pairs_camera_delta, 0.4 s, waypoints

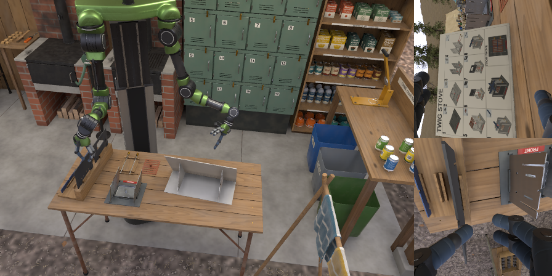R -679 115 1875, 6 88 48, 99 3 -16, 24, tips 0 -21 145, 12 20 146, -12 20 147. L 49 16 2191, -61 65 -45, 10 63 77, 126, tips 0 75 145, 12 -74 147, -12 -74 147. Base. Camera 1565, 4 -77 -64

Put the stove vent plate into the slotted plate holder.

R: position x=-36 y=-1 z=+10 rotation rx=-0.4 ry=+1.8 rz=+0.5 grip=-1 thumb thumb_x=+0 thumb_y=+0 thumb_z=+0 index index_x=+0 index_y=+0 index_z=+0 middle middle_x=+0 middle_y=+0 middle_z=+0 | L: position x=-1 y=+0 z=+0 | base forward=+0 left=+0 turn_left=+0.0
